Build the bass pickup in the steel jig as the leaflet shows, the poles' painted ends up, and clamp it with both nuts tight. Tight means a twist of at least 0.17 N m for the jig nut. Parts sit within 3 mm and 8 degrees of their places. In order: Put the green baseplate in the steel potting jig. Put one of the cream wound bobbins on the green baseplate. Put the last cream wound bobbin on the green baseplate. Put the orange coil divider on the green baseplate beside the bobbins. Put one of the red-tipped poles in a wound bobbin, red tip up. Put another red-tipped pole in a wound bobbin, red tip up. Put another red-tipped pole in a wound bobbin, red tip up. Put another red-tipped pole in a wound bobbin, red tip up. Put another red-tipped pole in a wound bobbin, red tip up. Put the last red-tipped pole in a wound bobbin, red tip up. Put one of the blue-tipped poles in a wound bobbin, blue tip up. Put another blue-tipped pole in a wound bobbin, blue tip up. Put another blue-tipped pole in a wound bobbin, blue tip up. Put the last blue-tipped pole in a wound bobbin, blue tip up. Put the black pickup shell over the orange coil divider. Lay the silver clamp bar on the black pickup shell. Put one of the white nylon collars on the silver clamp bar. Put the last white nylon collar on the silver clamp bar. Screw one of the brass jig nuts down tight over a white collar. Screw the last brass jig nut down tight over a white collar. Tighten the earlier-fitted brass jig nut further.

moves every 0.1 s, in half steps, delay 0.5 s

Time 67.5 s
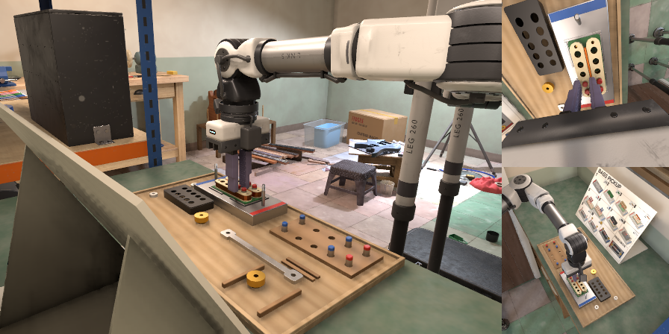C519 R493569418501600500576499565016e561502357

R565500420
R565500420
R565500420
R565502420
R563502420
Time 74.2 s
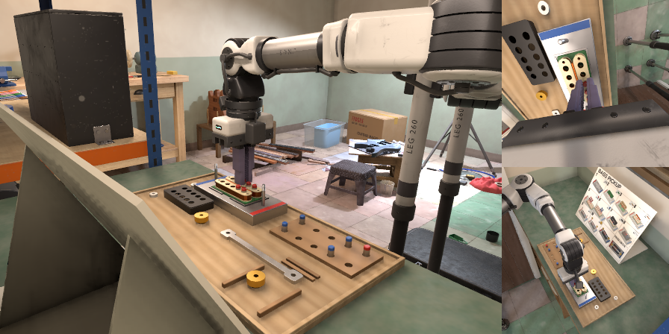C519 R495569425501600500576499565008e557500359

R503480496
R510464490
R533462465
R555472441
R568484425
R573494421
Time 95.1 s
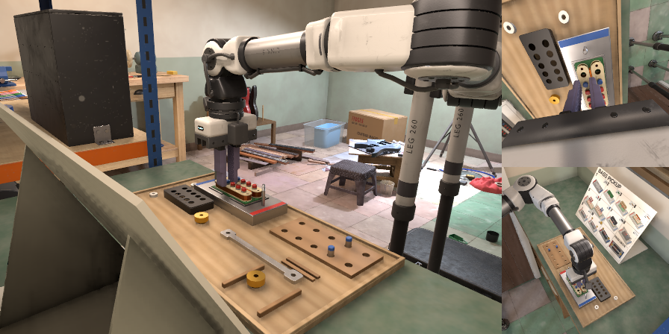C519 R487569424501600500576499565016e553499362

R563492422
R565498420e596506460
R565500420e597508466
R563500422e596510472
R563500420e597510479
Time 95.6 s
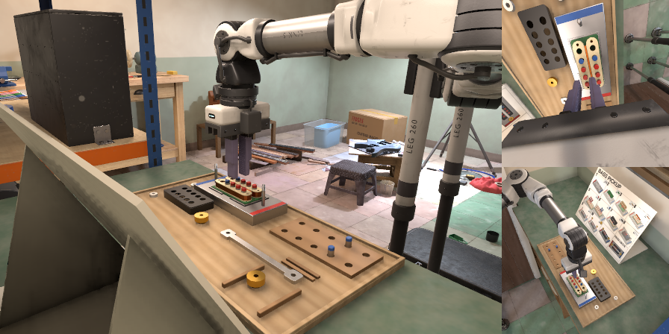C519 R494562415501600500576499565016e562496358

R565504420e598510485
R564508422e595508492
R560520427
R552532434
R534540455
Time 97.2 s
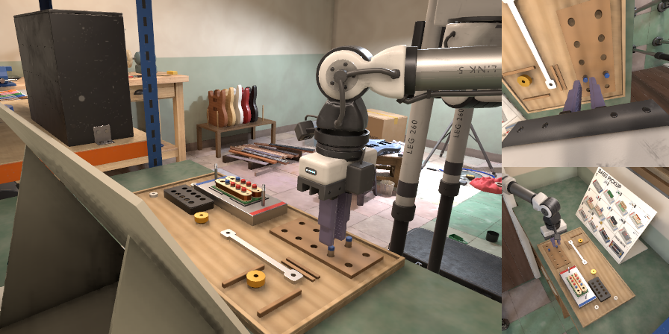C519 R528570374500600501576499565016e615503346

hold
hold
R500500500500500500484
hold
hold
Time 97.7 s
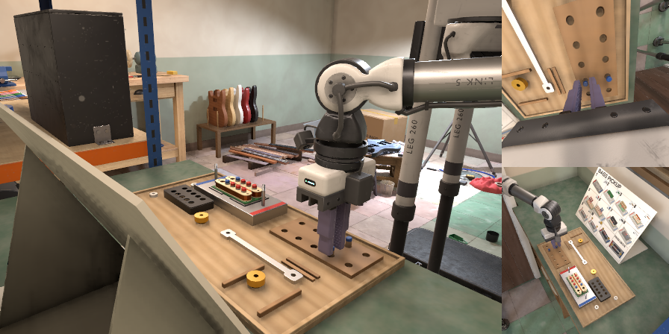C519 R528574374500600501576499565016e614505346

hold
hold
hold
R500478502
R497454506
R486432524
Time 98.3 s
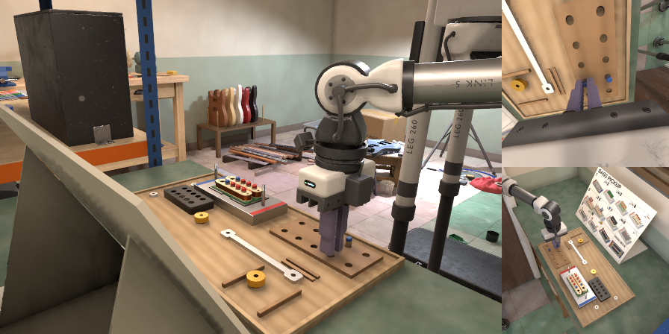C519 R528575374500600501576499565008e614505346

R472426544
R456442567
R443468583
R437488592
R437496594500500500500
R437500594
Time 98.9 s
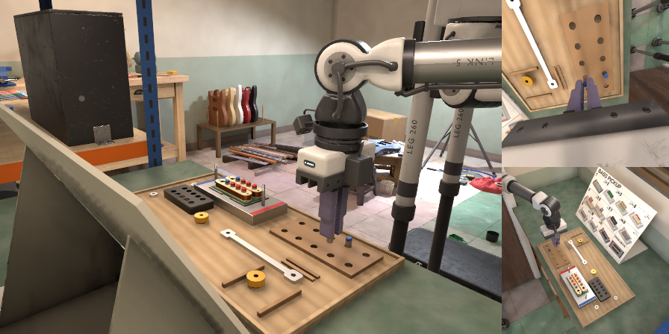C519 R527566376500600501576499565008e613501346

R437500594
R437500592
R437500592
R439508593
R442516587
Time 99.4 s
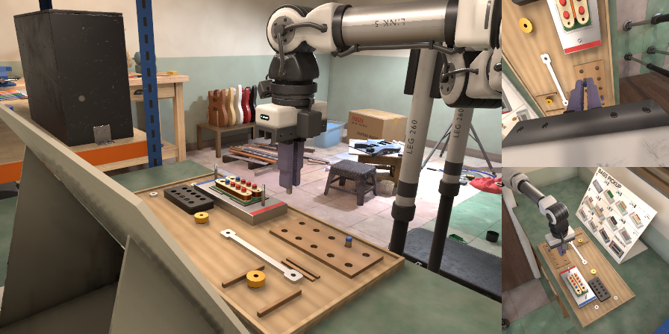C519 R512558397501600500576499565008e589494349

R456526563
R475532536
R489524514
hold
hold
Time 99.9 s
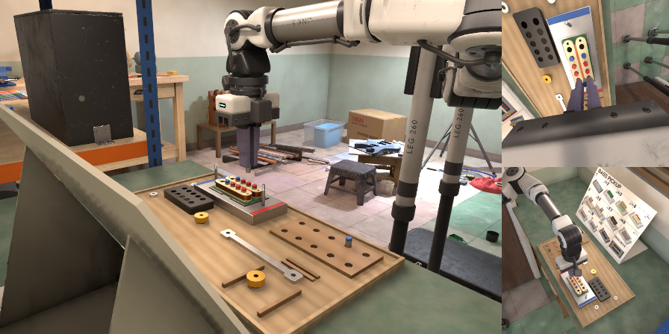C519 R496558422502600500576499565008e561492359

hold
R502502500
R502504500
R500508500e498512498
R500512500
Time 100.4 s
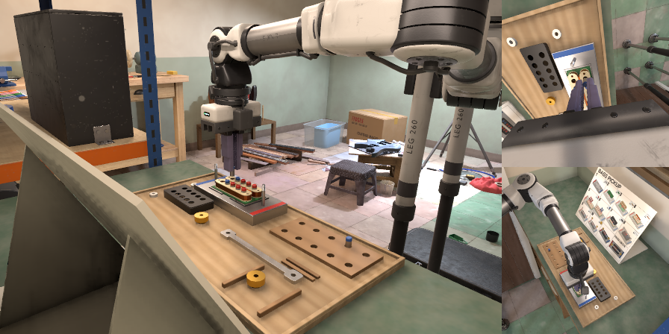C519 R489564431501600500576499565008e551495365

R500514500
R500514500
R500514500
R500512500
R500508500
R500502500
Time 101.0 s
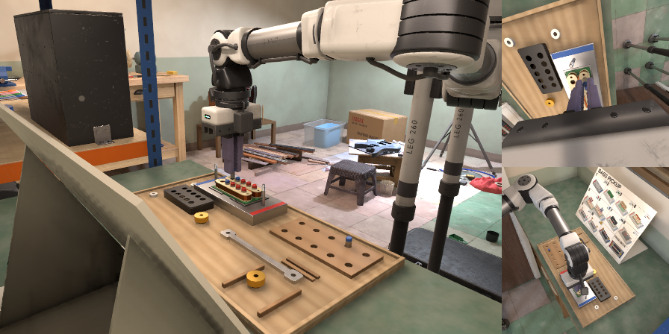C519 R490566432501600500576499565008e551497365

hold
hold
R500500500500500500514
R500500500500500500508
hold
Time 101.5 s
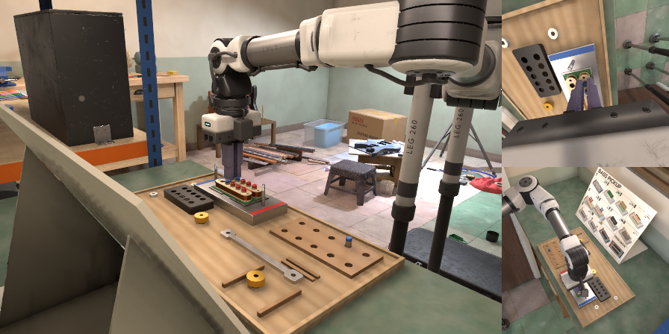C519 R490569432501600500576499565008e550498364

hold
hold
hold
hold
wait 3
R503482496
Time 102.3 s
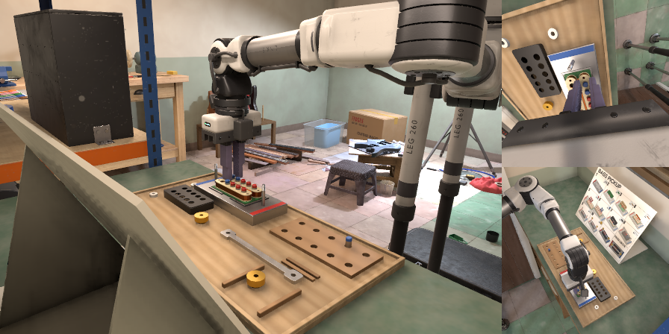C519 R490569432501600500576499565016e550498364

R510464490
R533462465
R555472441
R568484425
R573494421
R573500419
R573500421
R573500421
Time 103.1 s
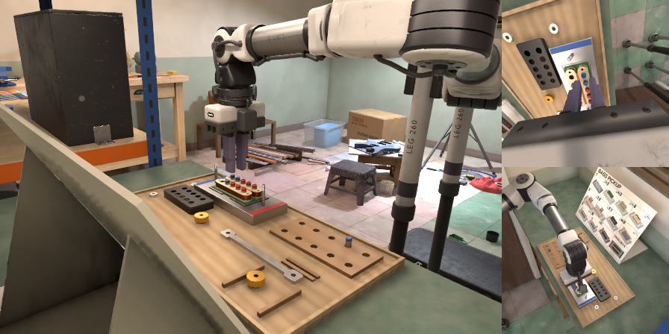C519 R492563428501600500576499565016e555495362

R573502421
R573502421
R571504421
R568518425
R561532431
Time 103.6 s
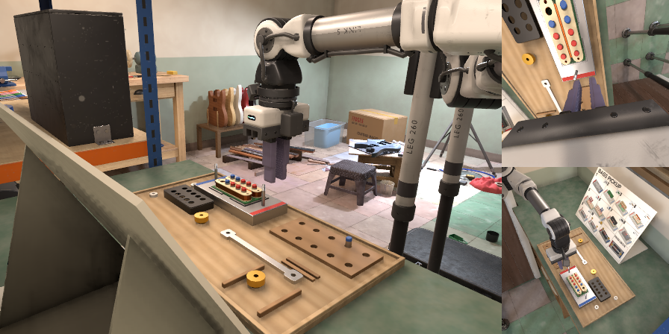C519 R511561408500600501576499565016e582494350

R541542454
R520540477
R507526493
hold
hold
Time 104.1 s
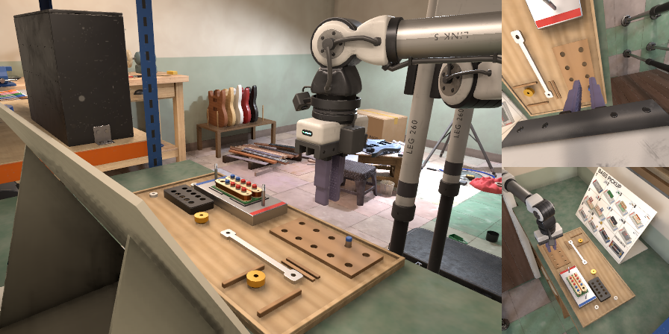C519 R530562387500600501576499565016e612497347

hold
R500508500
R500516500
R500518500
R500516500
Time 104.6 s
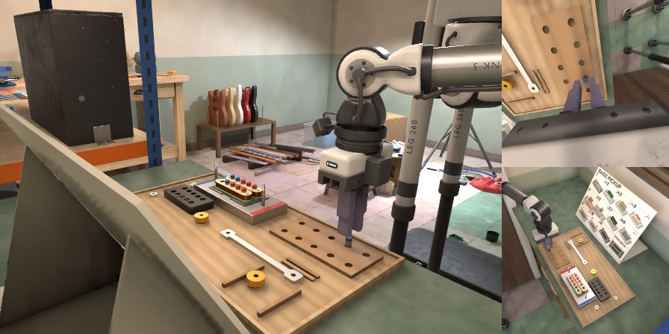C519 R536570380500600501576499565016e620501347

R500512500
R500506500
hold
hold
R500500500500500500484
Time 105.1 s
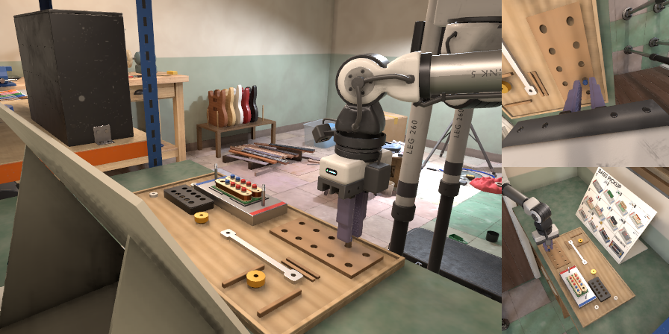C519 R536573380500600501576499565016e620503347

hold
hold
hold
hold
hold
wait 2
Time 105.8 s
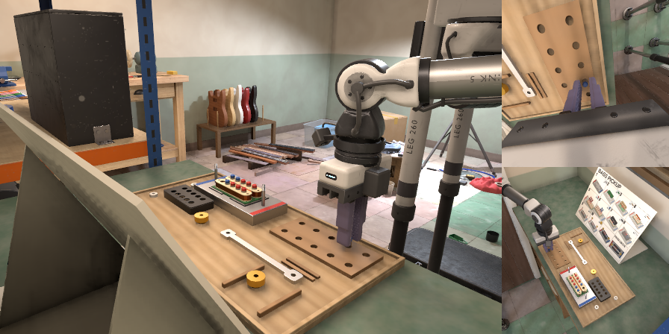C519 R536574381500600501576499565012e620503347

R500478502
R495454505
R480434519
R461426536
R440442554
R425468568
R418488575
R417496577
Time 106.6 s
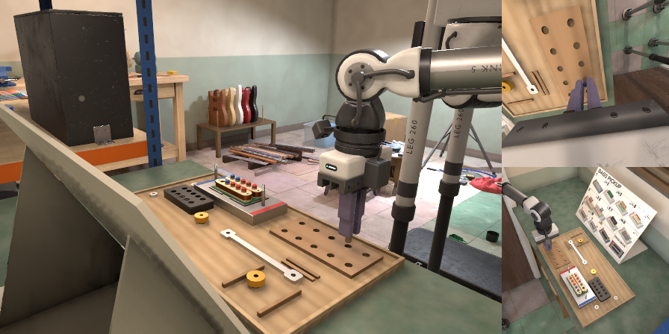C519 R536570381500600501576499565008e620501347

R415500577
R415500577e385500529
R415500577e388506535
R416500575
R418508575
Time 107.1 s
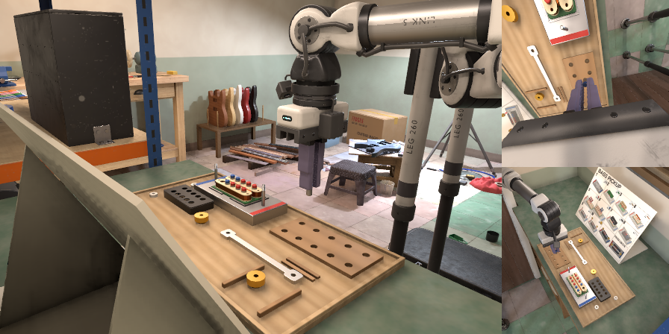C519 R520557395501600501576499565008e597493348

R423516570
R444528551
R467534529
R486524512
hold
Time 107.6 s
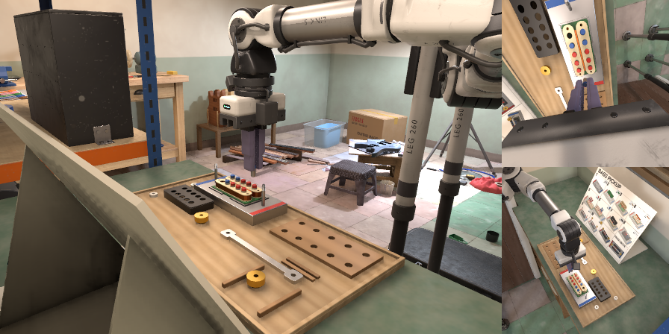C519 R497558416502600500576498565008e566492356

hold
hold
R500502498
R500504498
R500510500
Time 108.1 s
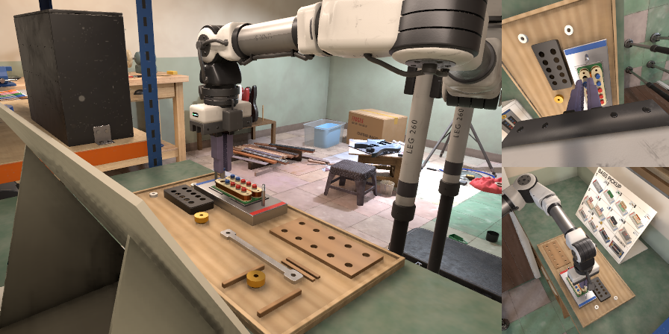C519 R485564428502600500576499565008e550496365

R500512500
R500514500
R500514500
R500512500
R500512500
hold
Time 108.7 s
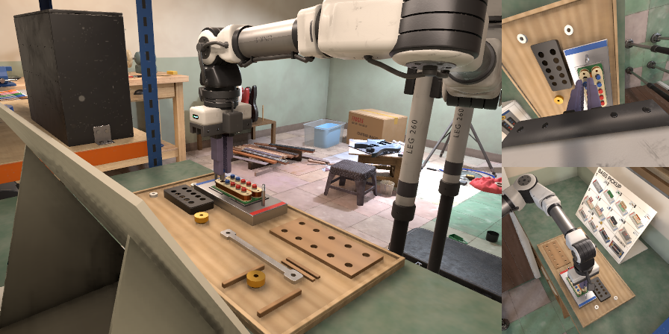C519 R485565427501600500576499565008e550496365

hold
hold
R500500500500500500515
R500500500500500500508
hold
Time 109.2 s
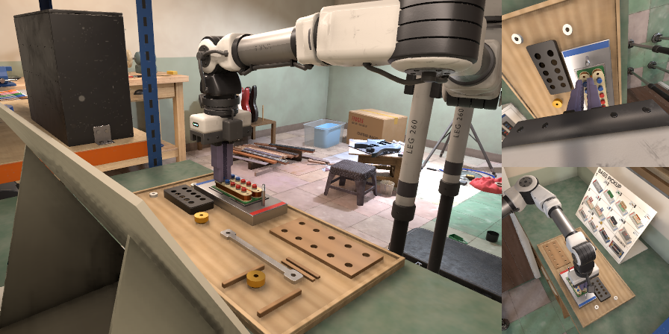C519 R485569427501600500576499565008e550498365

hold
hold
hold
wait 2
R498480500500494500500
R494462499500482500500
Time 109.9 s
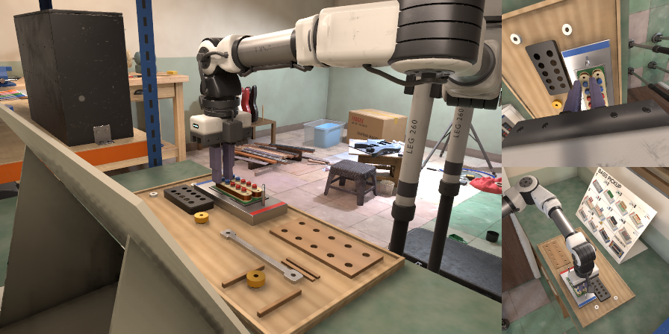C519 R485569427501600500576499565016e550498365

R483462495500452500500
R471472491500422500540
R465486490500406500540
R463494489500402500540
R463500489500402500540
R464504488500402500540
R463516489500402500540
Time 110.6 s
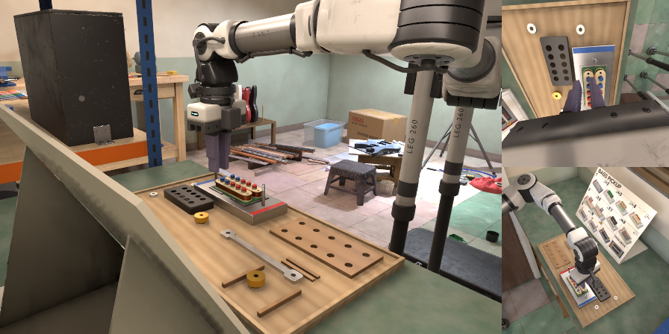C519 R482563427501600500558499581016e550495366

R465530490500408502540
R477542492498436502540
R489544496500468500531
R496528499500488500500
R498510500
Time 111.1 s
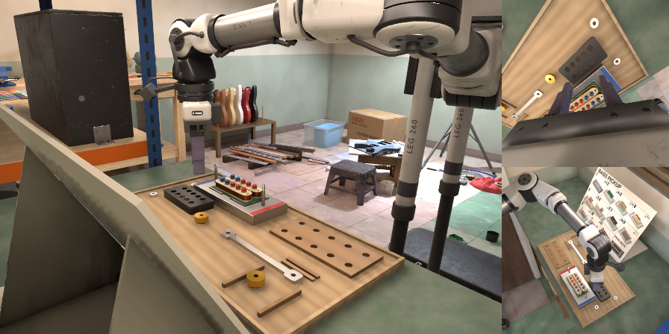C519 R473562423502600501472500596057e546490370

hold
hold
R500508500
R500516500
R502520500
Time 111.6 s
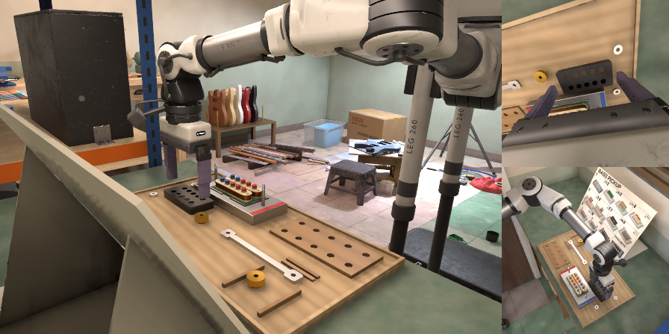C519 R468571422501600500436500577110e543493373

R500520500
R500518500
R500512500
R500506500
R500504500
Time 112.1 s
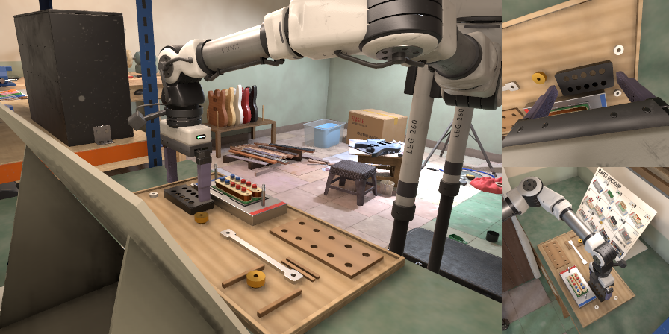C519 R468573422501600500436500577110e542494373

hold
hold
R500500500500500500460
R500500500500500500460
R500500500500500500460
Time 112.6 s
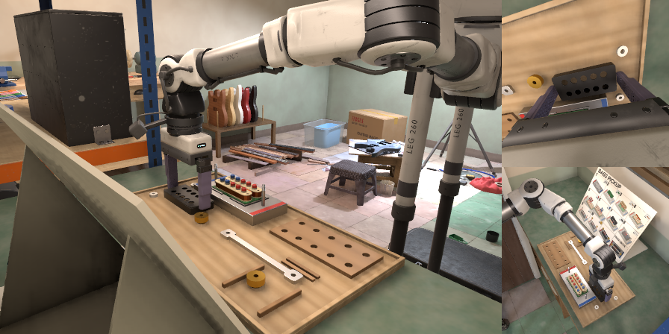C519 R468577422501600500436500577110e542495373

hold
hold
R500500500500500500490
R500500500500500500490
R500500500500500500490
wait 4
R500482500
R502460500
R512434500
R526420501
R554432503e539480472
